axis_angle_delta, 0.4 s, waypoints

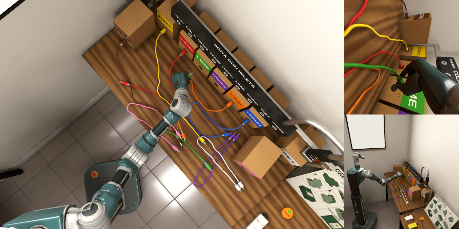R 587 -612 99, 36 -62 -70, 87 49 1, 3, tips 16 34 124, 16 60 125, 6 45 63, -10 43 55, -22 42 50. Base. Camera 315 -487 1338, 8 -2 -100, -16 -99 1

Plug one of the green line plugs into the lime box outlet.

position: 1.7 -2.2 -1.0; rotation: -0.28 -0.23 0.93 1.2; gripper: 0.0; thumb: 0.5 3.3 -1.6; index: 0.7 -3.3 -1.8; middle: 0.0 0.0 0.0; ring: 0.0 0.0 0.0; little: 0.1 0.0 0.0
base: 0.0 0.0 0.0
